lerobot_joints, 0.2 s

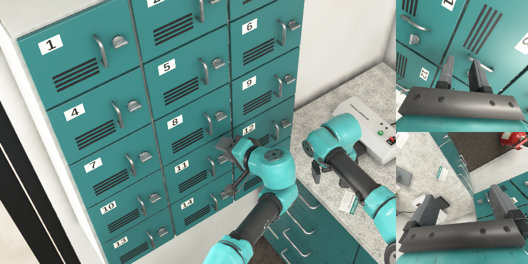R joints -14 18 81 -19 86 17, 580 -289 1253, 0 0 -100, 0 100 0, 94. L joints -43 29 86 -84 77 19, 640 11 1401, 78 50 -38, 20 39 90, 30. Camera -272 220 2613, 63 -9 -77, -23 -97 -7
{"right_j1.pos": -14.2, "right_j2.pos": 18.2, "right_j3.pos": 81.4, "right_j4.pos": -19.4, "right_j5.pos": 85.8, "right_j6.pos": 16.5, "right_grip.pos": 100, "left_j1.pos": -43.1, "left_j2.pos": 28.5, "left_j3.pos": 86.3, "left_j4.pos": -83.8, "left_j5.pos": 76.9, "left_j6.pos": 18.8, "left_grip.pos": 32}

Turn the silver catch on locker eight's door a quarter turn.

{"right_j1.pos": -14.2, "right_j2.pos": 18.2, "right_j3.pos": 81.3, "right_j4.pos": -19.4, "right_j5.pos": 85.8, "right_j6.pos": 16.5, "right_grip.pos": 100, "left_j1.pos": -42.5, "left_j2.pos": 29.0, "left_j3.pos": 87.6, "left_j4.pos": -92.4, "left_j5.pos": 74.0, "left_j6.pos": 17.9, "left_grip.pos": 32}
